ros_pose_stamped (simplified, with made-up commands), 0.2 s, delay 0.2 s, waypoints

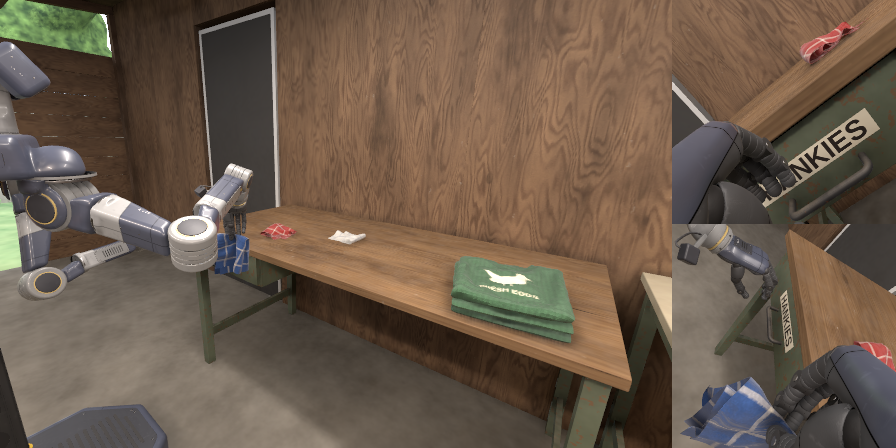R 492 -189 921, 0 0 -100, 41 91 0, 0, tips 16 41 122, 21 56 125, 4 57 124, -12 53 122, -27 55 110. L 550 157 746, 54 1 -84, -84 -1 -54, 30, tips 15 -25 124, 21 -69 125, 4 -69 125, -12 -70 121, -28 -72 110. Base. Camera -77 -1081 1243, 76 60 -26, 62 -78 2
right_pose: {position: {x: 0.4921, y: -0.1893, z: 0.9215}, orientation: {x: 0.211, y: 0.977, z: 0.001, w: 0.001}}
right_gripper: {position: 0.0002}
right_thumb: {thumb_x: 0.0163, thumb_y: 0.0415, thumb_z: 0.1219}
right_index: {index_x: 0.0213, index_y: 0.0564, index_z: 0.1246}
right_middle: {middle_x: 0.0041, middle_y: 0.0570, middle_z: 0.1244}
right_ring: {ring_x: -0.0121, ring_y: 0.0533, ring_z: 0.1217}
right_little: {little_x: -0.0274, little_y: 0.0549, little_z: 0.1095}
left_pose: {position: {x: 0.5500, y: 0.1571, z: 0.7456}, orientation: {x: -0.681, y: 0.676, z: -0.198, w: 0.200}}
left_gripper: {position: 0.0297}
left_thumb: {thumb_x: 0.0150, thumb_y: -0.0247, thumb_z: 0.1241}
left_index: {index_x: 0.0210, index_y: -0.0695, index_z: 0.1251}
left_middle: {middle_x: 0.0042, middle_y: -0.0694, middle_z: 0.1250}
left_ring: {ring_x: -0.0122, ring_y: -0.0702, ring_z: 0.1215}
left_little: {little_x: -0.0277, little_y: -0.0722, little_z: 0.1097}
base: {forward: 0.0000, left: 0.0000, turn_left: 0.000}

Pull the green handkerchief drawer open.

right_pose: {position: {x: 0.4936, y: -0.1878, z: 0.9216}, orientation: {x: 0.208, y: 0.978, z: 0.001, w: -0.002}}
right_gripper: {position: 0.0000}
right_thumb: {thumb_x: 0.0164, thumb_y: 0.0458, thumb_z: 0.1204}
right_index: {index_x: 0.0211, index_y: 0.0529, index_z: 0.1235}
right_middle: {middle_x: 0.0042, middle_y: 0.0562, middle_z: 0.1244}
left_pose: {position: {x: 0.5488, y: 0.1590, z: 0.7455}, orientation: {x: -0.681, y: 0.676, z: -0.198, w: 0.200}}
left_gripper: {position: 0.0286}
left_thumb: {thumb_x: 0.0152, thumb_y: -0.0246, thumb_z: 0.1241}
left_index: {index_x: 0.0210, index_y: -0.0711, index_z: 0.1251}
left_middle: {middle_x: 0.0042, middle_y: -0.0693, middle_z: 0.1250}
left_ring: {ring_x: -0.0122, ring_y: -0.0704, ring_z: 0.1215}
left_little: {little_x: -0.0275, little_y: -0.0729, little_z: 0.1096}
base: {forward: 0.0011, left: -0.0003, turn_left: 0.000}
